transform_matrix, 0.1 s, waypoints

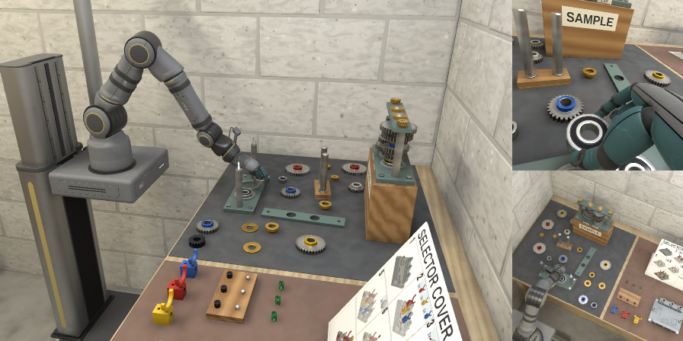R 536 78 884, 35 46 -82, 80 -60 1, 31, tips 12 9 105, 12 67 105, 5 37 53. Base. Camera 778 -1159 1478, -19 89 -41, 98 20 0
matrix: 0.485 0.803 0.346 0.536 0.661 -0.596 0.457 0.078 0.573 0.007 -0.819 0.884; gripper: 0.031; thumb: 0.012 0.009 0.105; index: 0.012 0.067 0.105; middle: 0.005 0.037 0.053
base: 0.000 0.000 0.000

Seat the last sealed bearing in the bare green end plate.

matrix: 0.340 0.911 0.234 0.491 0.744 -0.413 0.525 0.098 0.575 -0.005 -0.818 0.878; gripper: 0.016; thumb: 0.014 0.035 0.100; index: 0.015 0.041 0.099; middle: 0.005 0.038 0.053
